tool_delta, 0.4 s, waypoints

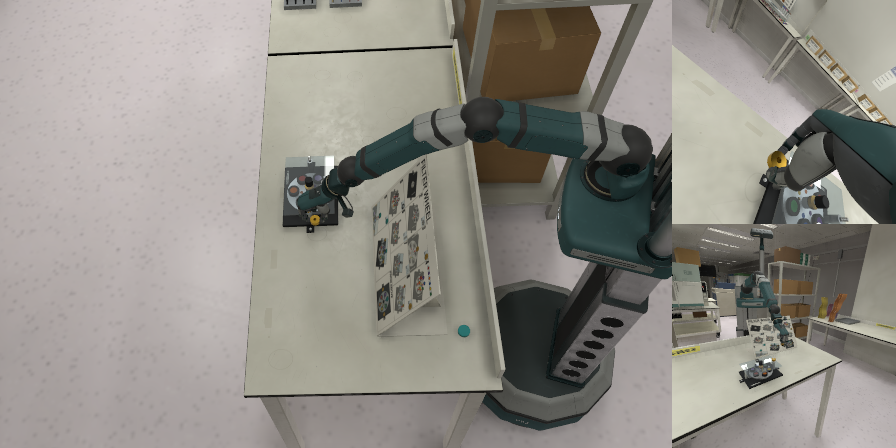R -145 1507 936, 1 100 0, -100 1 8, 13, tips 15 27 125, 15 64 126, 7 45 63. Base. Camera 2565, -5 85 52, 100 6 0

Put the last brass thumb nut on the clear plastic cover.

R498505513499500500487t500509498i501491498m500500500 B500500500
